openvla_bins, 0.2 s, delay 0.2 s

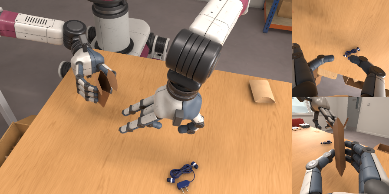R -120 -17 731, 43 75 -51, -90 27 -35, 20, tips 0 -20 145, 23 18 147, 0 18 146, -23 17 146. L 50 73 629, -12 60 79, 99 14 4, 36, tips 0 32 132, 23 -100 132, 0 -22 130, -23 -100 132. Camera 643, 0 -68 -73

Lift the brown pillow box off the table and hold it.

130 126 130 134 137 132 11 128 128 128 128 128 128 128 128 128 128 128 128 137 144 132 122 142 140 69 128 131 128 128 126 126 128 123 129 128 126 126
